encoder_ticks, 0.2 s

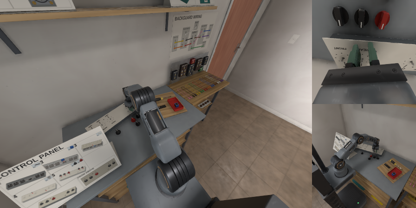R joints 4 56 68 0 56 144, 637 -38 84, 1 1 -100, -53 85 0, 23. Torso joints 580. Base. Camera 8 122 750, 59 -39 -71, -54 -84 0
2093,2683,2826,2053,2680,3687,23,580,0,0,2048

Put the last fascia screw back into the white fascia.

2150,2673,2852,2055,2663,3347,26,580,0,0,2048
